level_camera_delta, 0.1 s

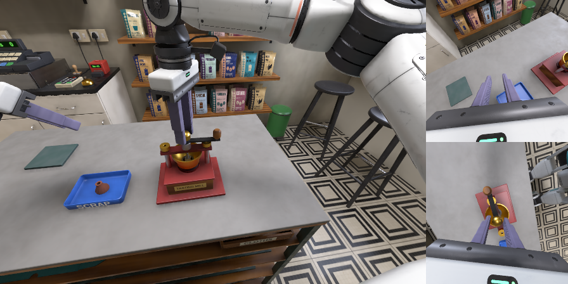R -74 252 347, 0 100 0, -29 0 -96, 37. L -384 235 369, 15 79 60, 97 0 -25, 32. Base. Camera 434, 0 63 78, 100 0 0

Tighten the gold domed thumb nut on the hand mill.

R500500500500445500500 L500500500 B500500500
